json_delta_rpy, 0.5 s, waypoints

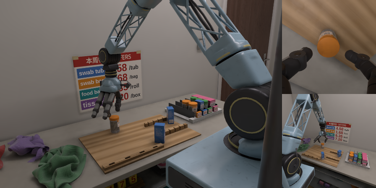R 731 60 129, -1 3 -100, -49 87 3, 64, tips 0 -45 176, 30 124 157, 0 42 178, -30 125 157. Camera -156 552 499, 76 -58 -28, -62 -79 -4

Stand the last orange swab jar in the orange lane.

{"arm": {"position": {"x": 0.4, "y": -1.2, "z": -34.9}, "rotation": {"roll": 0.2, "pitch": -0.3, "yaw": 0.5}, "thumb": {"thumb_x": 0.0, "thumb_y": 0.3, "thumb_z": 0.0}, "index": {"index_x": 0.0, "index_y": -0.2, "index_z": 0.2}, "middle": {"middle_x": 0.0, "middle_y": 1.0, "middle_z": 0.0}, "ring": {"ring_x": 0.0, "ring_y": -0.6, "ring_z": -0.3}}}
